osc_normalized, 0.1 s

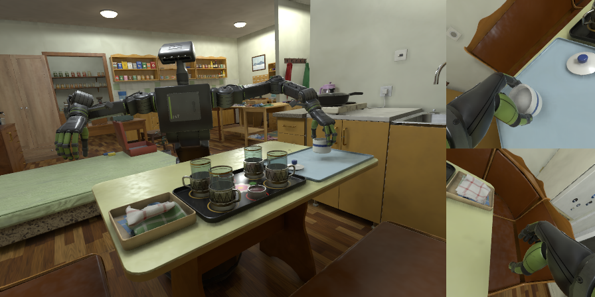R 529 -322 155, 14 0 -99, 99 8 14, 60, tips 15 10 125, 21 84 125, 4 85 126, -12 84 122, -28 87 109. L 344 614 86, -1 0 -100, -93 -38 1, 69, tips 16 -9 125, 23 -94 127, 6 -92 125, -10 -42 56, -22 -41 51. Base. Camera 1335 141 328, -97 4 -23, 5 100 -7

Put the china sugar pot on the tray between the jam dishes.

[0.000, 0.000, 0.000, 0.000, 0.000, 0.000, -0.25, 0.000, 0.000, 0.000, 0.000, 0.000, 0.000, 0.000, 0.000, 0.000, 0.000, 0.000, 0.000, 0.000, 0.000, 0.000, 0.027, -0.043, 0.054, 0.000, 0.000, 0.000, -0.11, 0.000, 0.000, 0.000, 0.000, 0.000, 0.000, 0.000, 0.000, 0.000, 0.000, 0.000, 0.000, 0.000, 0.000, 0.000, 0.000, 0.000, 0.000]
